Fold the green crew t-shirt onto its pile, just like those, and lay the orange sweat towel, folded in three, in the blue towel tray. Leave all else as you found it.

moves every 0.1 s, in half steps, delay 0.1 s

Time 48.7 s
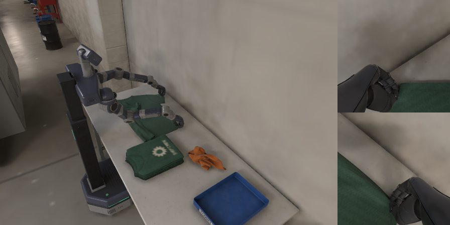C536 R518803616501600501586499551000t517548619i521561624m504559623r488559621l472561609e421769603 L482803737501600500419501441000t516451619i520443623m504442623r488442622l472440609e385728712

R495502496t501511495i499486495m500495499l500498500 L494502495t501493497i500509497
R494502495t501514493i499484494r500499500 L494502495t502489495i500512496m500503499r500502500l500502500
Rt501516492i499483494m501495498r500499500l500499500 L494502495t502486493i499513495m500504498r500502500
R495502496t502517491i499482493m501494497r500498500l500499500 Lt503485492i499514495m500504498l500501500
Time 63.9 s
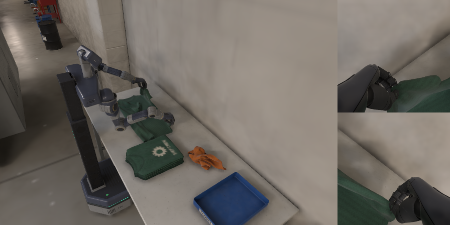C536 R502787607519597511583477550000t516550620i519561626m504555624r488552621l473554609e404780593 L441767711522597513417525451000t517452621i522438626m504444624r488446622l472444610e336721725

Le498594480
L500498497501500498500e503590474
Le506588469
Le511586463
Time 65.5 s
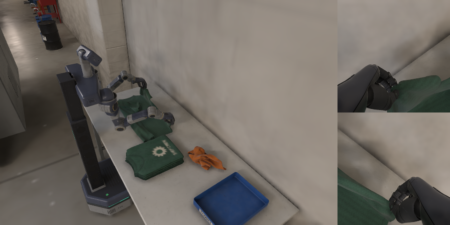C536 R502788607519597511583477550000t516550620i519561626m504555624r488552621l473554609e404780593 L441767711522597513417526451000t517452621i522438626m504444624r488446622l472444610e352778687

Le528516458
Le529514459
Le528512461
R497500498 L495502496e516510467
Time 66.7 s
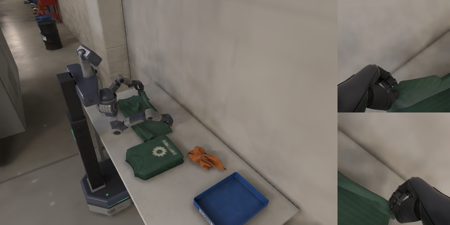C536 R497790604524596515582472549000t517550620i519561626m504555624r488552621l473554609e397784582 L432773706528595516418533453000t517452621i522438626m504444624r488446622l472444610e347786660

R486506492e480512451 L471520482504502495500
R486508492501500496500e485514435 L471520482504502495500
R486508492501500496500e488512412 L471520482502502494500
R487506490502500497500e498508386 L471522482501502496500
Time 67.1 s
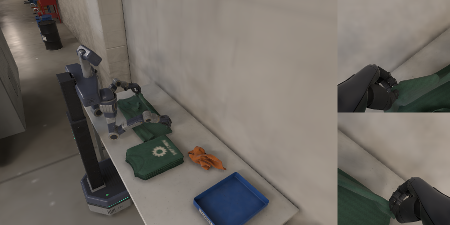C536 R495791603527595516581469549000t517550620i519561626m504555624r488552621l473554609e394787567 L427777703532593518418536455000t517452621i522438626m504444624r488446622l472444610e340787645

R487506490504500495500e510496363 L471522482502502497500
R488504493504500495500e513488373 L472522483502502497500
R486510489502502497500e503482411 L472522483502502494500
R487508495502500497500 L472522483502502494500
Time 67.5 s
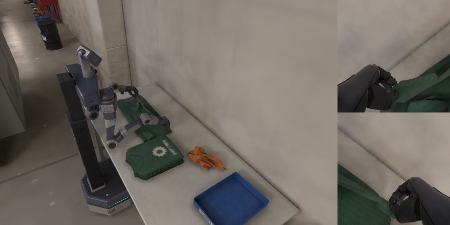C536 R493792601530594517581466548000t517550620i519561626m504555624r488552621l473554609e396784542 L421781699535592519419540457000t517452621i522438626m504444624r488446622l472444610e334784631

R485508493502500497500 L471522485502502497500
R485508493502500497500 L471522485502502497500
R488508493502500497500 L472524483502502494500e464474459
R488508493502500497500 L472524483502502494500e455474470
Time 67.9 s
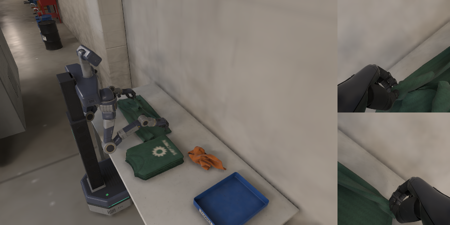C536 R490795600532593519580462547000t517550620i519561626m504555624r488552621l473554609e393782533 L415787695539590520420544459000t517452621i522438626m504444624r488446622l472444610e327778620

R486506492501500496500 L472522483502502497500e452472477
R486506492501498496500 L472522483502502497500e447470484
R488508493502498497500 L472522483501502496500e447470487
R488510493502500497500 L473522486501500496500
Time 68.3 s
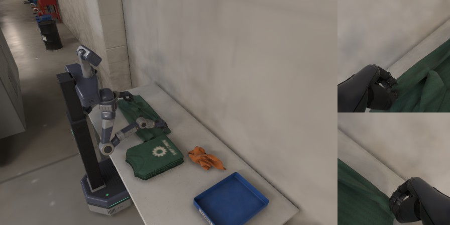C536 R488796598534592521578460547000t517550620i519561626m504555624r488552621l473554609e391778527 L410791692542588521421547461000t517452621i522438626m504444624r488446622l472444610e316772616

R489508494 L474520487502500497500
R491506495501500498500 L479516488502502497500
R492504497501500498500 L485514490
R494502498 L489510494501500498500
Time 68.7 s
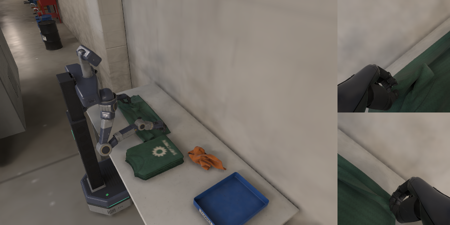C536 R486798597536591522578458547000t517550620i519561626m504555624r488552621l473554609e388777525 L405795689544587522422549462000t517452621i522438626m504444624r488446622l472444610e308766614

hold
hold
hold
hold
hold
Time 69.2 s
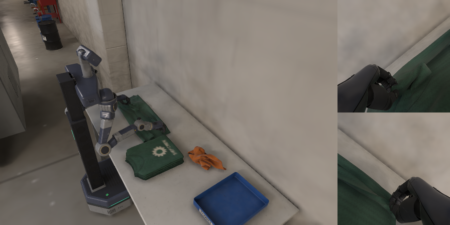C536 R486798597536591522578458547000t517550620i519561626m504555624r488552621l473554609e388777524 L404796689545587522422550462000t517452621i522438626m504444624r488446622l472444610e307766614

L499498502
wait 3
R502498501 L502498501
R505498504 L505498504
R506498505 L506498505
R508498506 L508498506
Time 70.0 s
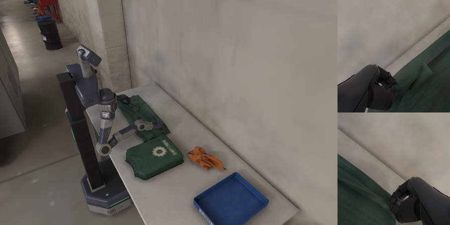C536 R487798598536591522578458547000t517550620i519561626m504555624r488552621l473554609e389777526 L405796690545587522422550462000t517452621i522438626m504444624r488446622l472444610e309767615

R508498506501500498500 L508500506500500497500
R508500506501500496500 L508502506
R506502505502500494500 L505504504502500497500
R505506504504500495500 L503508502502500497500
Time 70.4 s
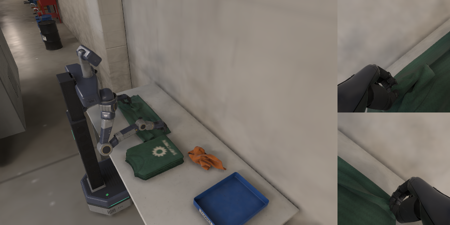C536 R489798599538590523577456546000t517550620i519561626m504555624r488552621l473554609e389778527 L407796691546586523423551463000t517452621i522438626m504444624r488446622l472444610e310768616

R503508502504500495500 L502508501
R502506501 L502506501501500498500
R500504500501500498500
hold
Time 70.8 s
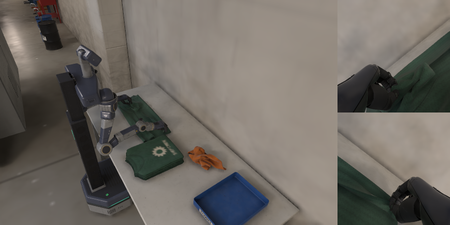C536 R489799600540588524576453545000t517550620i519561626m504555624r488552621l473554609e389778527 L408798691547585523423552463000t517452621i522438626m504444624r488446622l472444610e309769617

hold
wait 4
R498498499499500502500t502518491i501479492m500494497r500501500l500501500 Lt502479489i498520492
R497498498498500503500t500505498i501487496m500498499r500504500l499504500 L497498498498498503500t500492497i498513496m500502499r500497500l500497500
R496496499498500503500t498490503i501495498m500503500r500507500l499507500 L497498498496498505500t498508502i498505499m500498501r500495500l500495500
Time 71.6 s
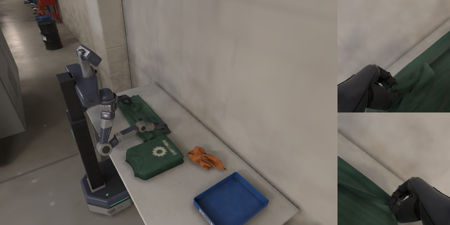C536 R489799599539589524576454546000t518549620i521561626m504555624r488553621l473555609e389778527 L408798691546586523423552462000t517452621i522438626m504444624r488446621l472444610e310769616

R496496499496500505500t497484504i500499499m500505501r500508500l500505500 L497498498498498506500t498515503i499501500m500495501r500493500l500494500
R496498499496500505500t497481504i500501499m500508501r500507500l500506500 L497496498t498517503i499499499m500494501r500494500l500494500
R497498498498500503500t499486502i500504500l500505500 L497496498498500503500t499513502i500498500
R497496498498500503500i500505500m500505500r500505500l500507500 L496498499496500505500i500496500m500496500r500495500l500495500
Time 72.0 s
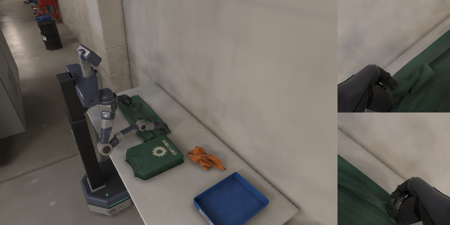C536 R488799599536591522578458547013t515533624i521560625m504561625r488561621l472561609e390779528 L407797690543587522422549461013t515467624i521439625m504439625r488439621l472437610e312769615

R496496499498500506500i500504500m500503500 L496496499496498505500t500503500m500497500l500496500
R496496499498500506500t500497500i500505500m500504500r500505500l500505500 L497496498499498504500t500503500i500495500m500496500r500495500l500495500
R497496498498500503500t500497500i500504500m500504500r500504500l500504500 L497496498499498504500t500502500
R496496499498500503500t500496500i500505500m500504500r500505500l500505500 L497498498496498505500t500504500i500495500m500495500r500495500l500495500
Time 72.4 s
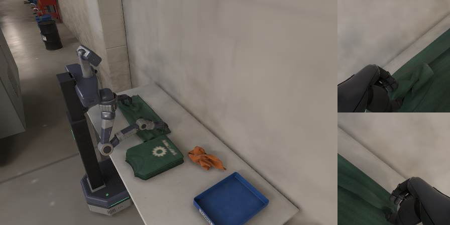C536 R488799599533592520579461547024t515527624i521566625m504566625r488566621l472568609e391779529 L407797690540589521421545459023t515472625i521434625m504434626r488434621l472432610e314769613

R496496499496500505500m500503500 L497498498496500505500i500497500m500497500r500497500l500497500
R496498499496500505500t500496500i500504500m500504500r500505500l500505500 L497496498498500503500t500505500i500495500m500495500r500495500l500495500
R494498498498500503500 L497496498499498504500e500502503
R489496494498500506500 L492498494497498508500e496500502
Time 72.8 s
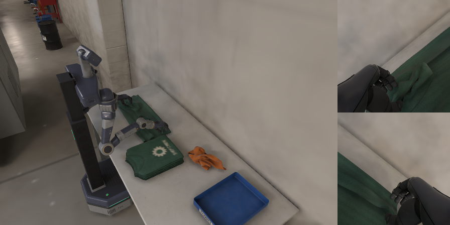C536 R487798598530594518580465548034t515523624i521571625m504571625r488572621l472574610e392780530 L406796689536591520419541457034t515477625i521428625m504429626r488428622l472426610e315770613

R483498489495500509500 L484498488495498509500e493494499
R474498485494500511500 L478498483493498512500e490492497
R469498481492500514500 L476498479490496515500e492494501
R471498482489500517500 L478498480488496519500e503502502
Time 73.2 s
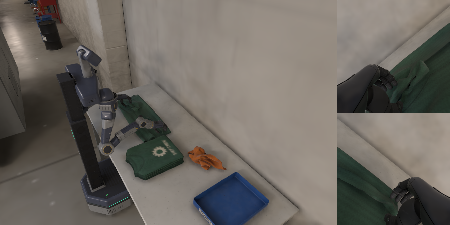C536 R482798595522597514583474550035t514522624i521572625m504572625r488573621l472575609e391779528 L402796686527595515417531454035t515478625i521428625m504428626r488427622l472425610e313768613

R477496487489500517500t501498500i500502500m500502500r500501500l500501500 L481498485488496521500t500502500i500499500m500499500r500499500l500499500
R487494495490500515500e518510519 L491494493491496518500
R496492499493500512500t500496500i500503500m500503500r500503500l500503500e521516532 L497490498492498514500t500503500i500497500m500497500r500497500l500497500
R500482500493500509500e520522549 L500484500493498509500
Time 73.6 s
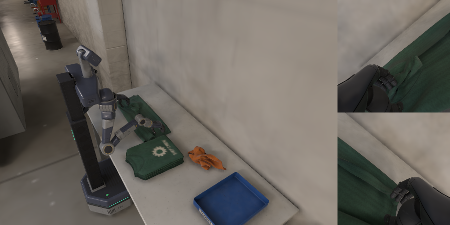C536 R478797593512599507585486551038t515520624i521574625m504574625r488574621l472576610e395781532 L399795683515598509415518450038t514480625i521427625m504427626r488426622l472424610e317772615

R499474502494500508500t500496500i500504500m500504500r500504500l501504500e520522559 L500476500495500506500t501503500i500497500m500497500r500497500l501497500
R497466500495500509500e527516549 L502470501497500508500t501503500i500497500m500497500r500497500l501497500
R497462500495500509500e545506520 L502466501497500508500t500502500i500499500m500499500r500499500l500499500
R499460502495500506500t500497500i500502500m500502500r500502500l500502500e564492484 L504464501495500506500t500503500i500497500m500497500r500497500l500497500
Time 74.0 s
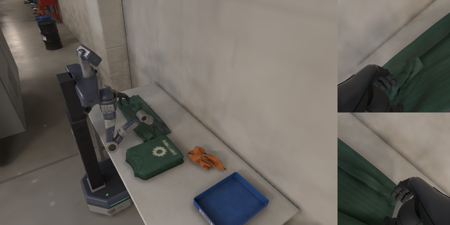C536 R478791593505600503586494551046t515516624i521577625m504578625r488578621l473580610e401784541 L399790683509599506415511449045t515483625i521423625m504423626r487423622l473421610e323778623

R501456498496500505500i500502500m500502500r500502500e575482462 L504464501495500506500t500502500i500499500m500498500r500498500l500498500
R501458498496500505500i500502500m500502500r500502500l500502500e571476461 L503466500t500503500i500497500m500497500r500497500l500497500
R499466502498500503500e559474467 L502472501498500503500
R499480502499500502500t500499500 L500484500
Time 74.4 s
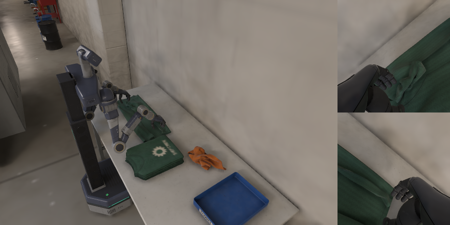C536 R478783593501600500586499551051t515514624i521580625m504580625r488580621l473582610e416780533 L400782684505600503415506448050t515486625i521421626m504420626r487420621l472418610e331784634

hold
L497498500
hold
R498498499
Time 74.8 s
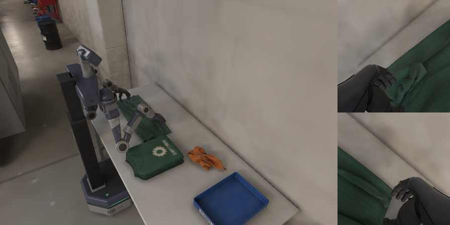C536 R478781593500600500586500551052t515513624i521580625m504580625r488580621l473583610e418779533 L400781684505600503414505448051t515486625i521420625m504420626r487419621l472417610e332784635

R498492499e501492498 L498492499e502494501
R497478500e501478498 L498478499e502480501
R497462500e503464500 L499462502e502466504
R497450500e507454498 L497452500e505462509
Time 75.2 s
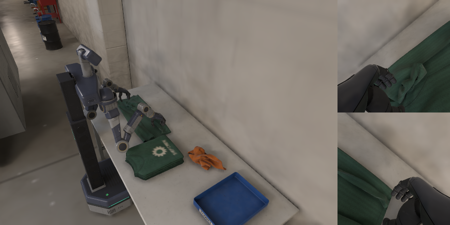C536 R478776593500600500586500551052t515513624i521580625m504580625r488580621l473583610e418774532 L400776684505600503414505448051t515486625i521420625m504420626r487419621l472417610e332780636

R498446499e514452495 L498448499e510462513
R498454499e507456498 L498454499e507462508
R498462499e500460500 L497462500e500460500
R497462500e499462502 L497464500e498460499
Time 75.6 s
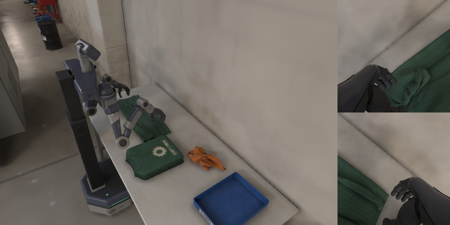C536 R478766593500600500586500551052t515513624i521580625m504580625r488580621l473583610e420765532 L400766684505600503415505448051t515486625i521420625m504420626r487419621l472417610e333772638

R497464500e496462502 L498464499e498460496
R497476500e485470506 L498476499e490458484
Re486486505 Le490474487
hold
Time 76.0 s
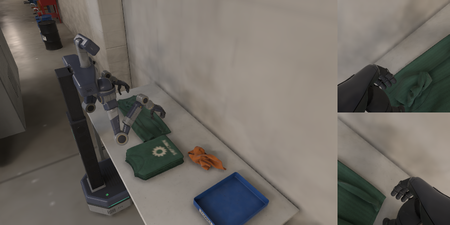C536 R478761593500600500586500551052t515513624i521580625m504580625r488580621l473583610e418759532 L400761684504600502414505448052t515486625i521420625m504420626r487419621l472417610e332764635

hold
hold
hold
L497498500
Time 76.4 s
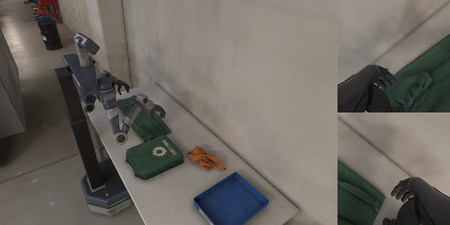C536 R478761593500600500586500551052t515513624i521580625m504580625r488580621l473583610e418759532 L400761684505600502414505448052t515486625i521420625m504420626r487419621l472417610e332764636

R497500500502500501500
R495506503502500504500 L497498500
R491516505504502508500
R485524509504502511500
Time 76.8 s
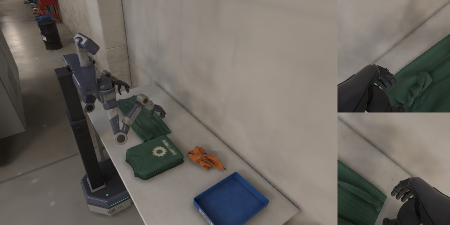C536 R477763594497600502586502551052t515513624i521580625m504580625r488580621l473583610e417759533 L400761684505600503414505448052t515486625i521420625m504420626r487419621l472417610e332764636

R482530514507504513500
R477536520510504516500e475510513
R473540525511504519500e473508512
R469544529511506521500e470510519
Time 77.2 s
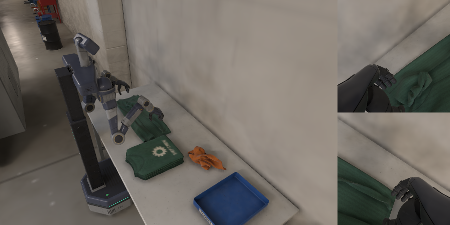C536 R471772599483598510587510548052t515513624i521580625m504580625r488580621l473583610e411762536 L400761684505600503414505448052t515486625i521420625m504420626r487419621l472417610e332764636

R463548537514506524500e466514527
R460550545516508528500e464514533
R457548552518510529500e462512539
R452544559518510529500e461512543
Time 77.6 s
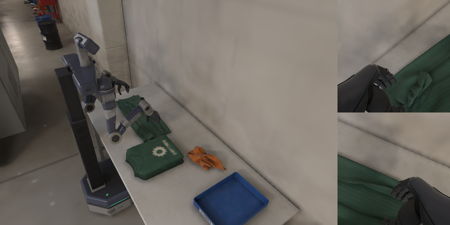C536 R462783610464590523586523545052t515513624i521580625m504580625r488580621l473583610e403765543 L400761684505600503414505448052t515486625i521420625m504420626r487419621l472417610e332764636

R452538561517510531500e465512548
R454530565517510531500e469508552
R459524569515512530500e474506556
R464514568512512527500e480504558
